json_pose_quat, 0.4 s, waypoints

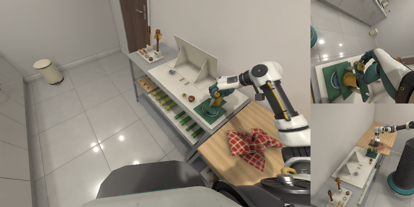R 464 -394 219, 23 -9 -97, 34 94 -1, 38, tips 15 20 124, 24 74 125, 6 73 125, -10 40 66, -22 40 58. Base. Camera 69 -14 705, 60 -6 -79, -10 -99 0
{"arm": {"position": [0.464, -0.394, 0.219], "rotation": [0.120, 0.168, 0.978, -0.024], "gripper": 0.038, "thumb": [0.015, 0.020, 0.124], "index": [0.024, 0.074, 0.125], "middle": [0.006, 0.073, 0.125], "ring": [-0.010, 0.040, 0.066], "little": [-0.022, 0.040, 0.058]}, "base": [0.000, 0.000, 0.000]}

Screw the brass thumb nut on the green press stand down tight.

{"arm": {"position": [0.466, -0.392, 0.219], "rotation": [0.122, 0.045, 0.991, -0.004], "thumb": [0.014, 0.020, 0.124], "index": [0.024, 0.073, 0.125], "middle": [0.006, 0.074, 0.125], "ring": [-0.010, 0.040, 0.065], "little": [-0.021, 0.039, 0.060]}}
